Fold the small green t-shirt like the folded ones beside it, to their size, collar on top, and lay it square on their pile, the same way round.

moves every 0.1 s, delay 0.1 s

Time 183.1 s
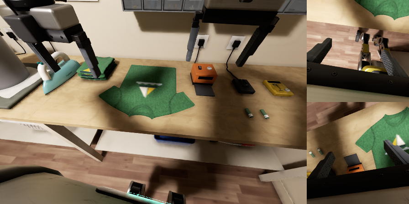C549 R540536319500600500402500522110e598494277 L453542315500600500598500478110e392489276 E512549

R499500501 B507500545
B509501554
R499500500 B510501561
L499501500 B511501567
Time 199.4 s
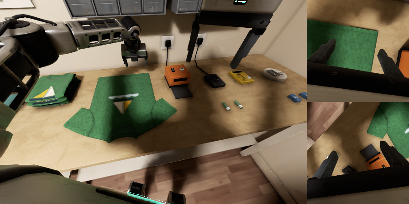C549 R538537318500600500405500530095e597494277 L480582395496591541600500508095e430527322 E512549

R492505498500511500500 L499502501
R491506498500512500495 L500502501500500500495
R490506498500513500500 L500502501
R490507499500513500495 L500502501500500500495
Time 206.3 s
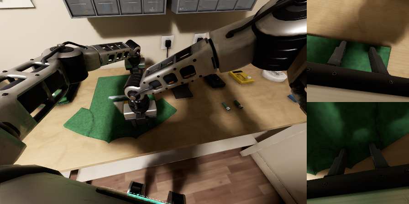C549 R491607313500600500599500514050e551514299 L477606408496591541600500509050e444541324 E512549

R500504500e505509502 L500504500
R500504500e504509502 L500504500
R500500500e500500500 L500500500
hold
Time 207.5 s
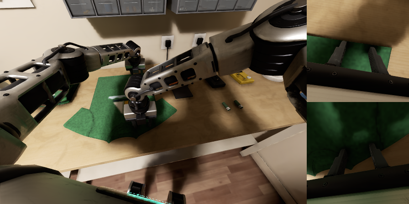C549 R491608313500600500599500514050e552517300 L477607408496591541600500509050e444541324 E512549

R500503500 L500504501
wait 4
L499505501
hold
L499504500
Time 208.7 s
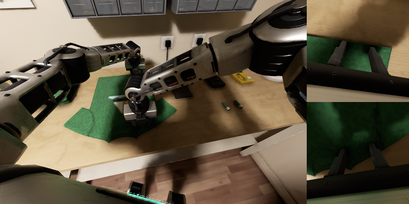C549 R491608313500600500599500514050e552517300 L477607408497591541600500509050e445542324 E512549

hold
L499505500
R501503501499500500495 L499505500500500500495
hold
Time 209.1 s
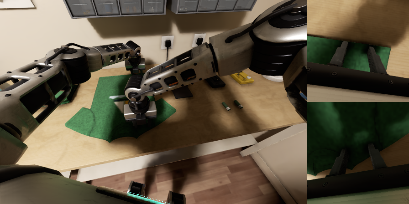C549 R491608313500600501599500514040e552517300 L477607408497591541600500509040e445542324 E512549

R500503500500500500495 L500505500499500500495
hold
R500503500500500500497
L500505500500500500500
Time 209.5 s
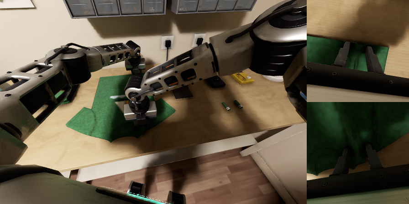C549 R491608313500600501599500514033e552517300 L477607408497591541600500509035e445542324 E512549

hold
L500505500500500500497
L500505500499500500490
hold
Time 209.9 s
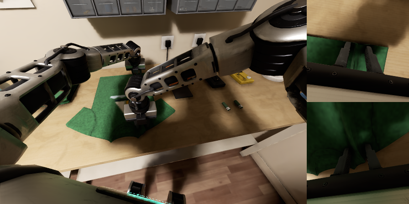C549 R491608313500600501599500514033e552517300 L477607408497591541600500509025e445542324 E512549

R501503500499500500503 L499506500500500500509
hold
R500503500500500500494 L499505500499500500495
hold
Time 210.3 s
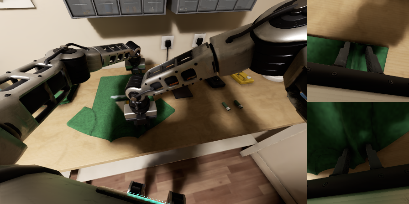C549 R491608313500600500599500514036e552517300 L477607409497591541600500509034e445542324 E512549

hold
R500504500 L500506500
R500504500499500500495 L500506500500500500495
hold
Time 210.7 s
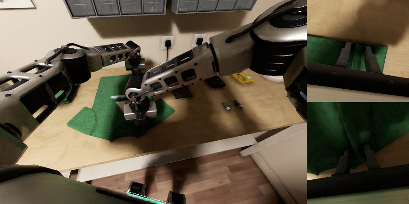C549 R491608314500600501599500514025e552517300 L477607409497591541600500509025e445542324 E512549

R501503500499500500495 L500505500499500500495
hold
R500504500500500500495 L500505500499500500495
hold
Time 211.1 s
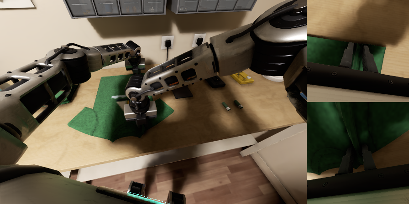C549 R491608313499600500599501514015e552517300 L477607409497591541600500509015e445542324 E512549

L500505499500500500497
hold
R500503500 L499506500
hold
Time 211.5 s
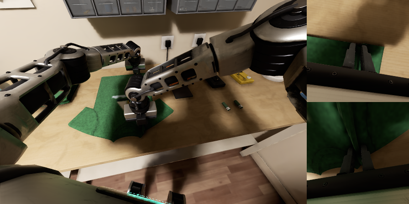C549 R491608313499600501599500514016e552517300 L477607409497591541600500509012e445542324 E512549

L499505500
R500504500
L499505500499500500503
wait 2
R500503500 L500505500499500500497
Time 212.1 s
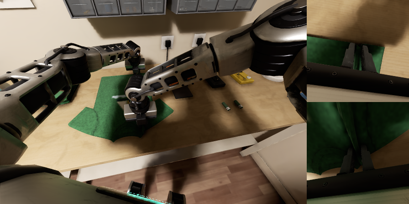C549 R491608313499600501599500514016e552517300 L477607409497591541600500509015e445542324 E512549

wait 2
R500504500 L499506500
hold
L499505500
L500505500500500500503
hold
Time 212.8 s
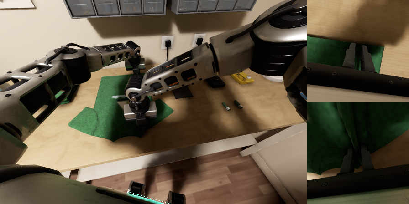C549 R491608313499600501599500514016e552517300 L477607409497591541600499508013e445542324 E512549

R500503500 L499505500500500500497
hold
hold
hold
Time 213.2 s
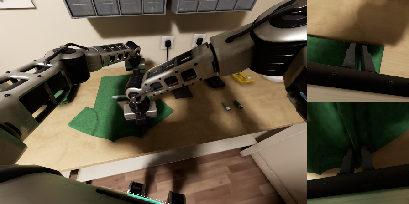C549 R491608313499600501599500514016e552517300 L477607409497591541600499508013e445542324 E512549

R500504500
hold
L499506500499500501503
hold
L499505500499500500497
R500503500
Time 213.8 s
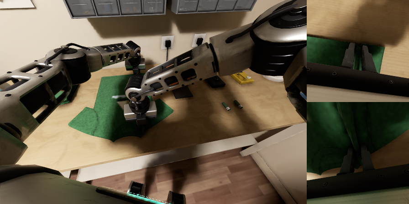C549 R491608313499600501599500514016e552517300 L477607409497591541600500508016e445542324 E512549

hold
R500504500
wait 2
L500506500500500500503
hold
R500503500 L499505499499500500497
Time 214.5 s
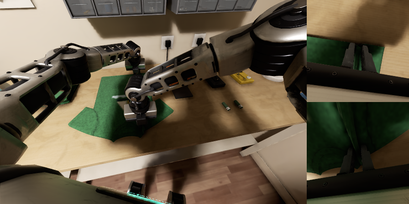C549 R491608313499600501599500514016e552517300 L477607409497591541600500508016e445542324 E512549

hold
R500504500 L499506500
hold
L499505500
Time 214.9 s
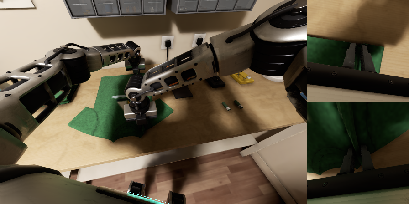C549 R491608313499600501599500514016e552517300 L477607409497591541600499508013e445542324 E512549

hold
L499505500500500500503
R500503500
hold
L499505500499500501497
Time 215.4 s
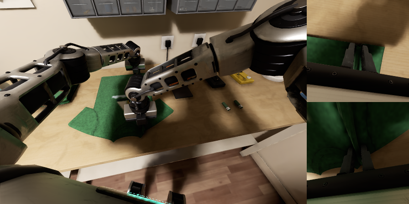C549 R491608313499600501599500514016e552517300 L477607409497591541600499508015e445542324 E512549

R500504500
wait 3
R500503500
R500503500499500500495 L500505500499500500497
R500504500
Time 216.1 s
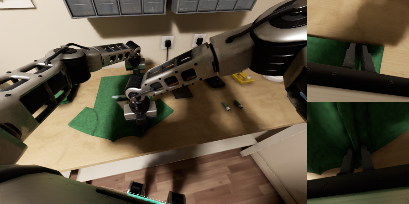C549 R491608313499600501599500514016e552517300 L477607409497591541600500508013e445542324 E512549

R501504500500500500497
hold
R501503500 L499505500500500500497
R501503500499500499500
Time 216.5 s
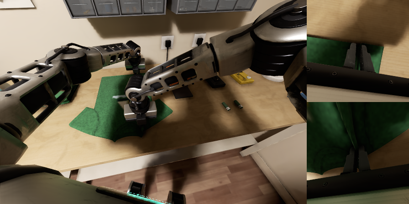C549 R491608313499600501599501514006e552517300 L477607409497591541600500508010e446542324 E512549

R501504500499500499495
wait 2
R500503500
hold
R500504500
hold
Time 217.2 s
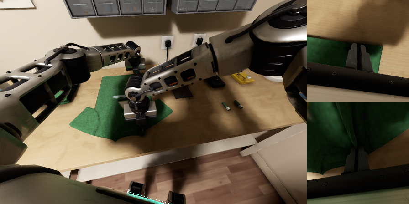C549 R491608313500600500599500514004e552517300 L477607409497591541600500508006e445542324 E512549

hold
hold
R501503500
hold
hold
R500504500
hold
hold
R501503500
hold
hold
R500504500
hold
hold
R501503500
hold
hold
hold
R500504500
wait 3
R501503500
hold
hold
R500504500
hold
hold
R501503500
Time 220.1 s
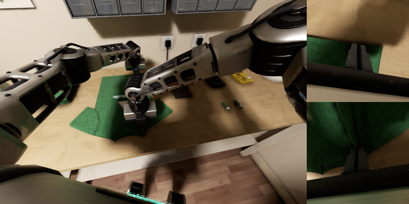C549 R491608313500600500599500514004e552517300 L477607409497591541600500508006e445542324 E512549

hold
hold
R500504500
hold
hold
hold
hold
hold
hold
R501503500
hold
R500504500
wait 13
L500501501500500500500
hold
R501503500 L500502501500500500495
hold
L500500500
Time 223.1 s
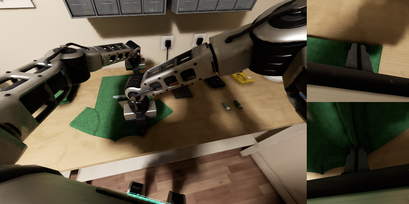C549 R491608313500600500599500514004e552517300 L477607409497591541600500508004e445542324 E512549

hold
hold
L500501501
L500501501500500500510
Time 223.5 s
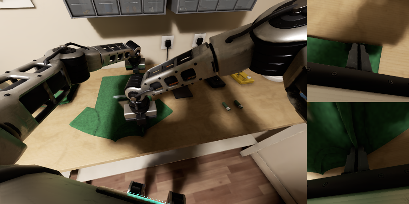C549 R491608313500600500599500514004e552517300 L477606408497591541600500508004e445541324 E512549

L500501501500500500505
hold
L500501500
L500501500500500500495
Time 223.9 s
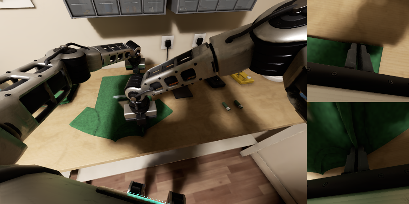C549 R491608313500600500599500514004e552517300 L477607409497591541600500508008e445542324 E512549

hold
hold
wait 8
L500502501499500500500
hold
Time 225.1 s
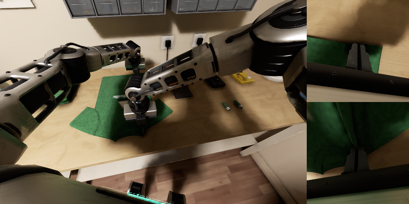C549 R491608313500600500599500514004e552517300 L477607409497591541600500508004e446542324 E512549

hold
hold
R500501500 L499502500
R500499500 L499501499501499500500
R500496500 L499498499
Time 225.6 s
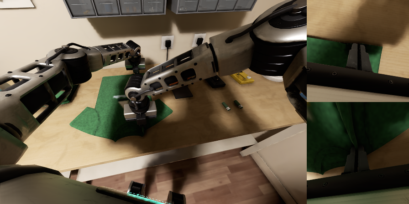C549 R491608313500600500599500514004e552517300 L477607409497591540600500508004e446542324 E512549

R501492499 L499494499
R501490499 L499490500
R500488500 L500488500
R500486500 L500486499
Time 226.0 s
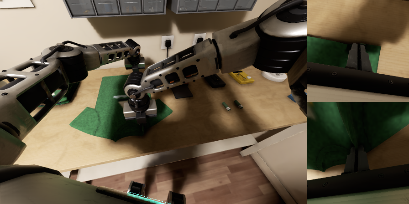C549 R491604313500600500599500514004e553514299 L477604408496591541600500509004e443539324 E512549

R500485499 L500485499501500500500
R500483499 L499483499
R500482498500499500500 L499482499
R500480498 L499480498
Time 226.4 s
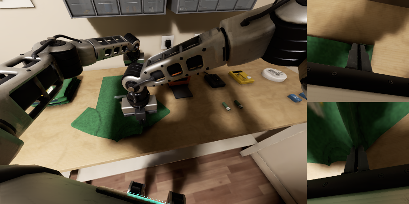C549 R491598313500600500599500514004e554511298 L477598408496591542600500509004e441537324 E512549

R500479499 L499479498501499500500
R500478499 L499478498
R500478498 L499478498
R501477498500499500500 L499478498
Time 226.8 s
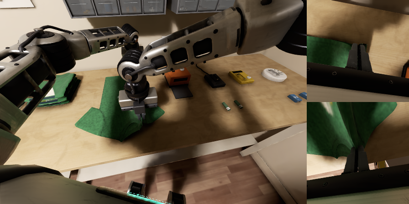C549 R491589312500600500599500515004e556506297 L476588407496590543600500510004e438532324 E512549

R501477498 L499478497501499500500
R500478498 L499477497
R500478498 L499477498
R501477498 L498478498
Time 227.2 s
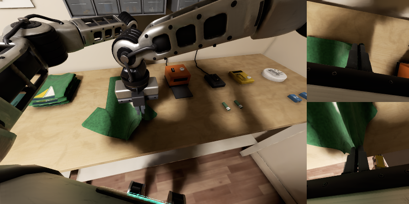C549 R491579311500600500599500515004e558501295 L476579405495590544599500511004e435527324 E512549

R500478498499499500500 L499478497501499500500
R500478498 L499477497
R500477498 L499478498
R501477498 L498478498
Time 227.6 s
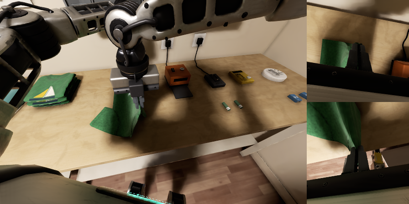C549 R492569310500600500599500516004e560497293 L475568404495589544599500512004e434522323 E512549

R501478498500499500500 L498478497501499500500
R500478498 L498477497
R500477498 L498478497501499500500
R501478498500499500500 L499478497
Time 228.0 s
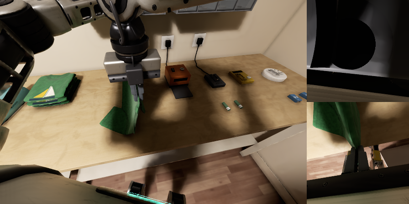C549 R492557309500600500598500517004e561492290 L474557403494589545599500512004e432517322 E512549

R501478498 L499478497
R500478497 L499477497501499500500
R500477497 L498476497
R500477497500499499500 L498478497
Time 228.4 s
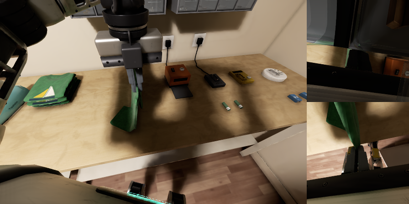C549 R492549308500600500598500518004e561489288 L474549402494589546599500513004e432513321 E512549

R501478498 L498475498500499500500
R500478497500499500500 L497470498
R501478497 L497465499500499499500
R501479497 L496461500501498498500
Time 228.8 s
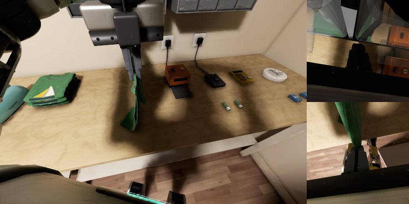C549 R492537307500600500598500519004e561485285 L473543399492588547599502513004e432510320 E512549

R500481498500499500500 L496458501
R500484499 L500483498
R500485499 L500487500
R500486498 L499487498
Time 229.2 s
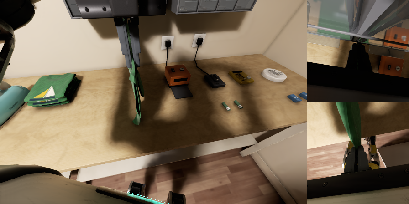C549 R492530307500600500598500520004e560483284 L472530399493588547599500515004e434505319 E512549

R500488498 L498487497501499500500
R500490498500499500500 L499488498
R500491499 L500491499
R501493499 L500494499
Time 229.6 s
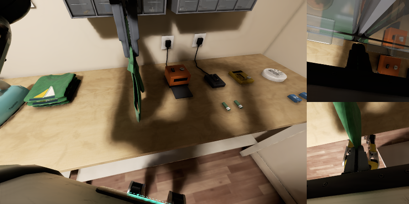C549 R492525306500600500598500521004e560481282 L472525398493587548599500516004e435503318 E512549

R500495499 L499495499
R500497500
hold
hold
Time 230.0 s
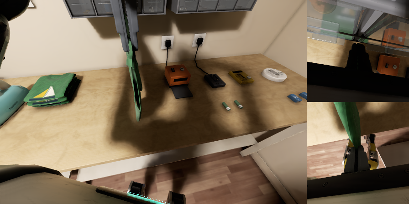C549 R493522305500600500598500521004e559481282 L471523398493588548599500516004e436502318 E512549

hold
hold
L500499500
hold
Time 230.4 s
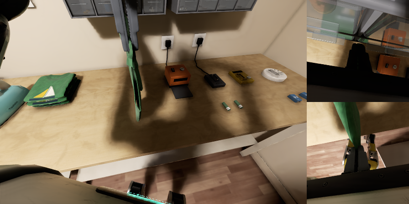C549 R493522306500600500598500521004e559481282 L471523398493587548599500516004e436502318 E512549

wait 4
B500500502
B500500511
B500500526
B500500543
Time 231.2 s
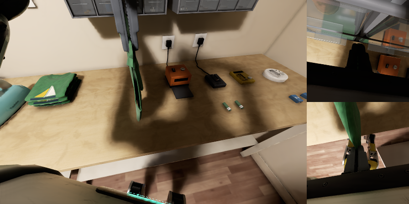C549 R493522306500600500598500521004e559481282 L471522398492587548599500516004e436501318 E512549

R498500500 L496500500 B500500556
L472500500500493502500 B500500565
R492500498 L490499499 B500501568
B500500567
